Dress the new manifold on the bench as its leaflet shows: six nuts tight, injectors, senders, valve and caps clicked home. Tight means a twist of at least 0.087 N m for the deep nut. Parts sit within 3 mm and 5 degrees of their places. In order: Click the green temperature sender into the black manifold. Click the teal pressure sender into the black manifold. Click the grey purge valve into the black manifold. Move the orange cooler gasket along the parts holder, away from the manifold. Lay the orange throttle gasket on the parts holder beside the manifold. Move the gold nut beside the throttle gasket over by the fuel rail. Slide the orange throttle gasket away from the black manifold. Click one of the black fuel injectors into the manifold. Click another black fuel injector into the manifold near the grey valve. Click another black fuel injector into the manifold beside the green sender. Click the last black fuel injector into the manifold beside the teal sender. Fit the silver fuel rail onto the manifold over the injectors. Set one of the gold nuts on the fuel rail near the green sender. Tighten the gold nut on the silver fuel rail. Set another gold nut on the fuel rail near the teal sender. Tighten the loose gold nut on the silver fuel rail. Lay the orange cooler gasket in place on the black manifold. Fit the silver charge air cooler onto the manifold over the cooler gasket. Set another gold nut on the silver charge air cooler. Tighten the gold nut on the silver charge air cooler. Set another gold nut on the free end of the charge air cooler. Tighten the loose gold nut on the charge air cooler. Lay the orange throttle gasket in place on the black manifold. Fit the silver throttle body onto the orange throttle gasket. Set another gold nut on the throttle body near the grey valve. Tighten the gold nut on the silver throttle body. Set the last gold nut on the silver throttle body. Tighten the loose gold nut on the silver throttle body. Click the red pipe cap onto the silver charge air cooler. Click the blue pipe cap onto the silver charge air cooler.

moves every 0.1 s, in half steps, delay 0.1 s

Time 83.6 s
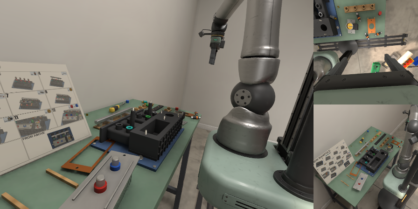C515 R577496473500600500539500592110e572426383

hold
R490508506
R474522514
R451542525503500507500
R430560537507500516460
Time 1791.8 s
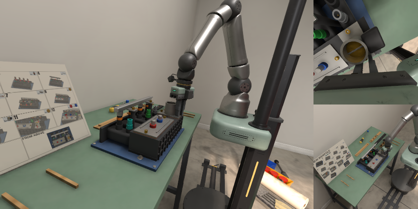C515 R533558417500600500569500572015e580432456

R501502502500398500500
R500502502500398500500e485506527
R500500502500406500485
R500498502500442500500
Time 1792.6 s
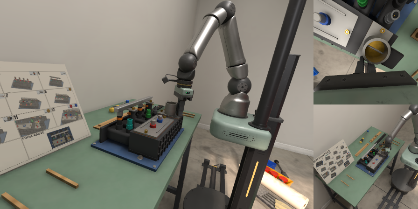C515 R533558418500600500483500599009e576434463

R500500498500580500500
R500500498500598500500
R500500498500600500500
R500500498500600500500
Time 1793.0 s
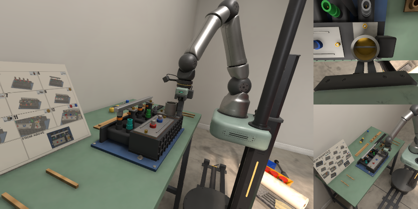C515 R533558417500600500542500591009e578433459

R499500498500594500510
R500500500500558500506
R500500500500520500500
hold
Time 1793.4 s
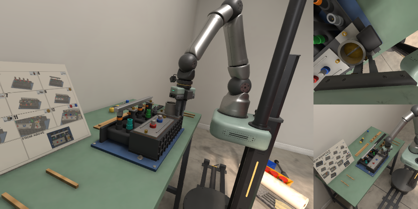C515 R533558417500600500583500556015e580432455

R500500500500494500500
R500500500500458500500e492502515
R501500502500418500500
R501500502500402500500
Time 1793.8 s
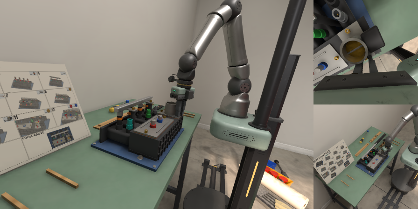C515 R533558417500600500569500572015e580432456

R501500502500398500500
R500500502500398500500
R500500502500406500485
R501500502500442500500
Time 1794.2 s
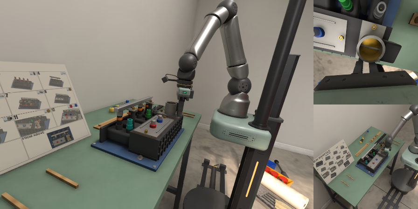C515 R533558418500600500500500600012e578433460

hold
R500500500
R500500500500508500500
R500500498500542500500
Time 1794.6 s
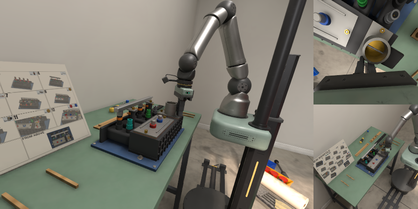C515 R533558418500600500484500599009e577433462

R500500498500580500500
R500500498500598500500e507496481
R500500498500602500500
R499500498500600500500
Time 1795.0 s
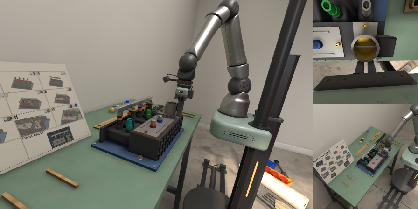C515 R533558417500600500542500591009e578433459

R499500498500594500510
R500500500500558500506
R500500500500520500500
hold
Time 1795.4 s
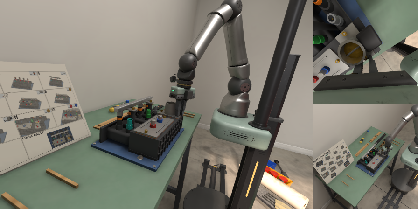C515 R533558417500600500583500556015e580432455

R500500500500492500500
R502500500500456500500
R501500502500420500500
R501500502500402500500
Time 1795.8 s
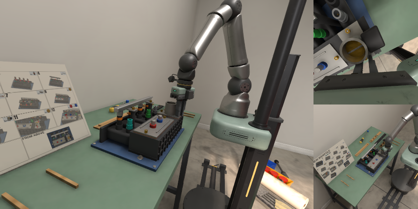C515 R533558417500600500569500573015e580432456

R501500502500398500500
R500500502500398500500e485508527
R500500502500406500485
R500500502500442500500
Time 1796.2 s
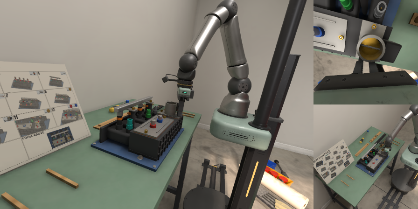C515 R533558417500600500500500600013e577433460

hold
hold
R500500500500508500500
R500500498500542500500
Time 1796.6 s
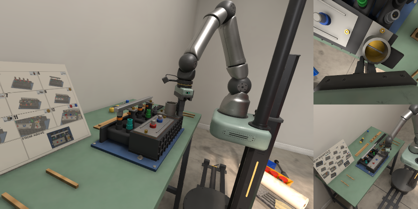C515 R533558418500600500484500599009e576433462

R500500498500580500500
R500500498500598500500
R500500498500600500500
R499500498500600500500
